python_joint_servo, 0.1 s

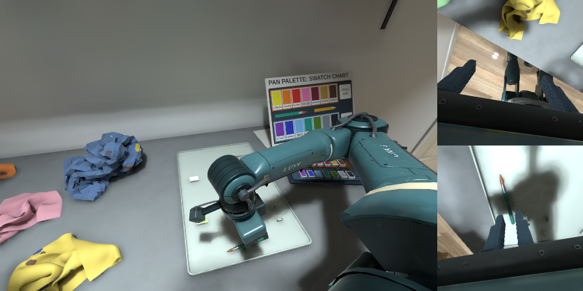R joints 75 53 -88 140 -102 106 7, 271 -222 57, -5 -26 -96, 99 -17 0, 19. L joints -17 128 50 130 134 -86 61, 283 210 283, 0 0 -100, 0 -100 0, 110. Torso joints 336. Base. Head -30 36. Camera 105 -44 479, 70 -40 -59, -50 -87 0
right.servo_j([1.311, 0.932, -1.537, 2.451, -1.772, 1.847, 0.119])
right.gripper.move(0.019)
left.servo_j([-0.304, 2.233, 0.876, 2.265, 2.346, -1.493, 1.057])
left.gripper.move(0.110)
torso.move(0.336)
base.move(0.000, 0.000, 0.000)
head.move(-0.523, 0.629)

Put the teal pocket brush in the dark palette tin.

right.servo_j([1.315, 0.933, -1.568, 2.446, -1.792, 1.824, 0.117])
left.servo_j([-0.304, 2.232, 0.876, 2.265, 2.345, -1.492, 1.057])
